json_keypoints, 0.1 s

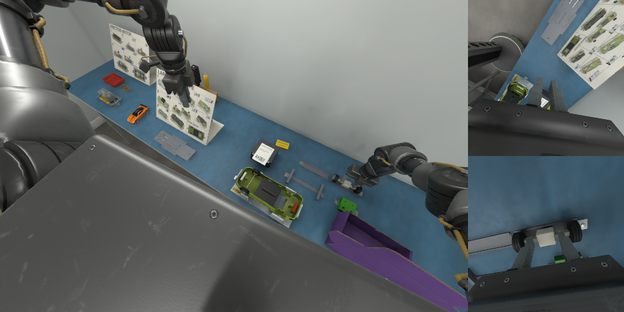R 608 -363 865, 0 0 -100, -11 -99 0, 48. L 431 382 1219, 0 0 -100, 95 30 0, 15. Base. Camera 109 30 1616, 44 22 -87, 45 -89 0
{"right": {"points": [608.0, -363.1, 984.8, 611.2, -328.7, 864.9, 603.9, -396.6, 864.7]}, "left": {"points": [430.7, 382.9, 1339.3, 447.2, 387.6, 1219.3, 414.1, 377.1, 1219.3]}, "base": [0.0, 0.0, 0.000]}

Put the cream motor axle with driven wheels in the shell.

{"right": {"points": [608.5, -363.6, 982.1, 611.9, -329.2, 862.2, 604.6, -397.2, 862.0]}, "left": {"points": [430.5, 382.3, 1339.2, 447.0, 387.0, 1219.1, 413.8, 376.5, 1219.2]}}
